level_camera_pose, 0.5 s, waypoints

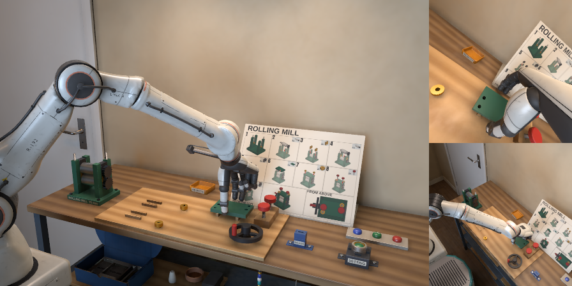R 58 556 1212, -1 100 0, 41 0 91, 98, tips 21 7 177, 33 126 178, 9 126 178, -14 57 94, -30 56 85. Base. Camera 609, 0 28 96, 100 0 0
R514639553499600500541500591098t500500500i500500500m500500500r500500500l500500500 B500500500

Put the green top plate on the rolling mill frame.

R515642553499600500541500591073t500510500i500493500m500493500l500500499
